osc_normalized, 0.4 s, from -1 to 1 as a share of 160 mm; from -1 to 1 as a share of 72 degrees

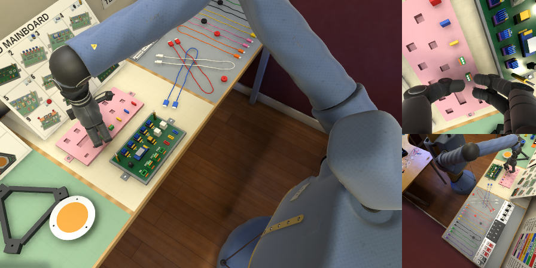R 769 108 780, -3 0 -100, -91 41 3, 14, tips 0 -19 158, 15 17 160, -15 18 160. Base. Camera 233 352 1618, 27 -44 -85, -83 -56 3

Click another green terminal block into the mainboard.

[-0.001, -0.003, -0.102, 0.001, -0.006, -0.001, 0.81, 0.000, 0.000, 0.000, 0.000, 0.000, 0.000, 0.000, 0.000, 0.000, 0.000, 0.000, 0.000]
